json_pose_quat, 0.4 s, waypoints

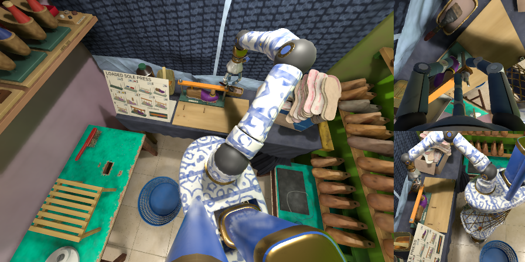R 549 -230 939, 0 1 -100, -98 19 0, 31, tips 0 -22 147, 19 12 147, -23 10 147. Base. Head -15 66. Camera -2 135 1571, 39 -10 -91, -26 -97 0
{"arm": {"position": [0.549, -0.230, 0.939], "rotation": [0.002, -0.635, 0.773, 0.002], "gripper": 0.031, "thumb": [0.000, -0.022, 0.147], "index": [0.019, 0.012, 0.147], "middle": [-0.023, 0.010, 0.147]}, "base": [0.000, 0.000, 0.000], "head": [-0.261, 1.153]}

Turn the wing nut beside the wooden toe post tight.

{"arm": {"position": [0.534, -0.204, 0.956], "rotation": [0.002, -0.913, 0.407, -0.002], "gripper": 0.027, "thumb": [0.000, -0.022, 0.146], "index": [0.020, 0.011, 0.146], "middle": [-0.017, 0.008, 0.146]}, "base": [0.001, 0.000, 0.000], "head": [-0.261, 1.136]}
